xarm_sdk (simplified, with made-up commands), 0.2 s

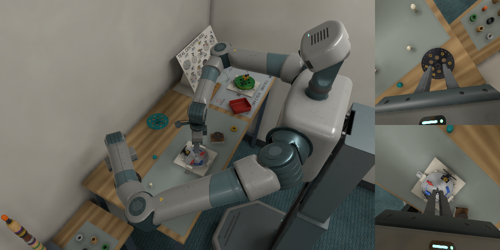R 450 21 79, 0 -1 -100, 49 -87 0, 11. L 669 296 49, 0 -1 -100, 50 86 0, 34. Base. Camera 84 754 1139, 33 -59 -73, -87 -49 -1
right.set_servo_cartesian([450.4, 21.2, 79.4, 179.7, 0.2, 29.4])
right.set_gripper_position(72)
left.set_servo_cartesian([668.6, 295.6, 48.9, -179.9, 0.4, 149.8])
left.set_gripper_position(228)
base.move(0.0, 0.0, 0.0)

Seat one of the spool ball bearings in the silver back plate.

right.set_servo_cartesian([450.9, 20.7, 57.2, 179.8, 0.2, 29.4])
left.set_servo_cartesian([669.3, 295.7, 48.3, -179.8, 0.3, 149.8])
